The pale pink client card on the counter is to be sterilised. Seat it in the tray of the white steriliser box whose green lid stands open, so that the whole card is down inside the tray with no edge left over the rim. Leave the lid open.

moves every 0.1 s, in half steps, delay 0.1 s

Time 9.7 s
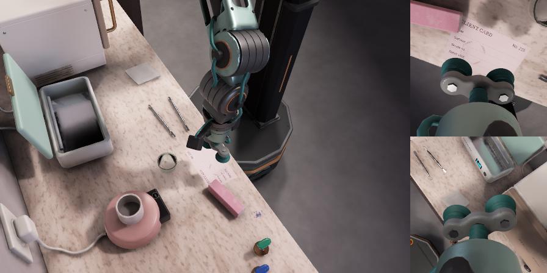C554 R464602456472568432410457493040e452531551 L512663356500600499439501579040e501567416

L501520502501518502500
hold
L500500500500500500500
hold
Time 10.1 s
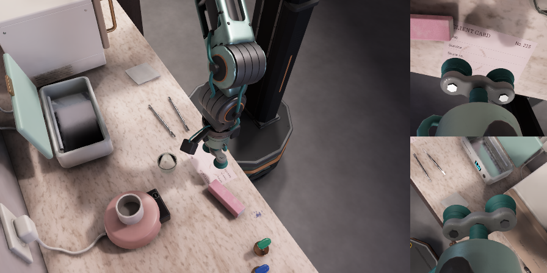C554 R464602456472567431410456494040e451531552 L512667356500600500449500586000e500571414

hold
L498506504
L493516508
L490532510
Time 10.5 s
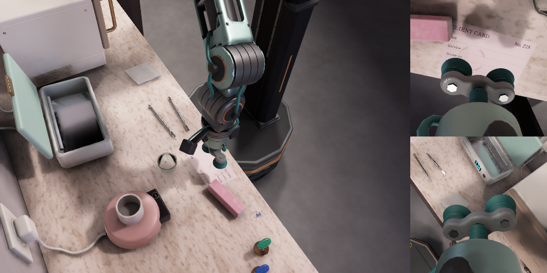C554 R464602456472567431410456494040e451531552 L511668357500600500449500586000e500572414

L492546509
L495548507
L498540504
L501528502500502500500
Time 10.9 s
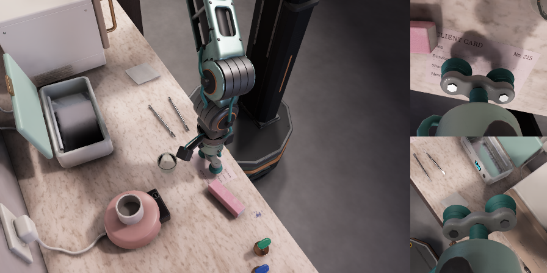C554 R464602456472567431410456494040e451531552 L510678359500600500449500586000e498578413

L502516499
L501512502
L500510503
L500508500
